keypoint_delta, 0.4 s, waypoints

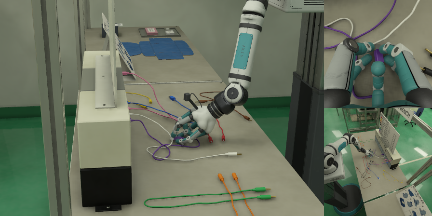R 62 700 1587, -76 65 7, 58 61 54, 28, tips 0 -25 147, 17 -5 148, 12 17 146, 13 -17 93, -19 -7 147. Base. Camera 716, 0 35 94, 100 0 0

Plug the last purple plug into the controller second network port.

R501503501495497495505506504i495501498m498515502r500500500l499512498 B500500500
